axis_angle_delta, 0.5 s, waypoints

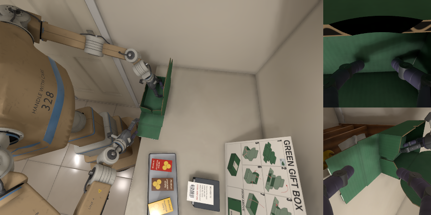R 351 -150 931, 51 61 -61, 39 47 79, 65, tips 0 -44 146, 0 38 146. L 545 57 859, 39 -19 -90, 45 89 1, 41, tips 0 30 147, 0 -27 146. Base. Camera 442 -410 1670, 8 40 -91, 96 -28 -4

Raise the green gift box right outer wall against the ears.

right position: 0.1 0.2 0.0; rotation: -0.05 -0.55 0.83 0.1; gripper: 7.2; thumb: 0.0 -0.1 0.0; index: 0.0 0.6 0.0
left position: -0.3 -0.1 -1.0; rotation: 0.61 0.78 -0.11 0.6; gripper: 6.3; thumb: 0.0 -0.1 0.0; index: 0.0 -2.2 0.4
base: 0.0 0.0 0.0
